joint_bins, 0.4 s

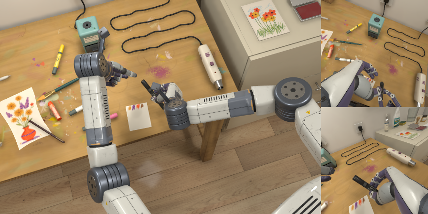R joints 78 3 -99 79 -147 76 -22, 647 104 841, 43 51 -74, 62 -77 -17, 10, tips 14 32 124, 24 57 125, 8 57 125, -10 43 56, -21 38 54. L joints 60 18 -21 65 45 -98 72, 702 177 939, -11 -73 -67, -63 -47 62, 30, tips 15 -24 124, 24 -69 126, 6 -69 125, -10 -40 66, -22 -39 59. Torso joints 636. Camera 93 222 1943, 42 -10 -90, -30 -95 -4

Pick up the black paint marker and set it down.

135 122 121 97 157 114 61 2 128 128 128 128 128 128 128 128 128 128 128 128 128 128 128 108 143 142 151 146 147 87 80 128 128 128 128 128 128 128 128 128 128 128 128 128 128 128 128
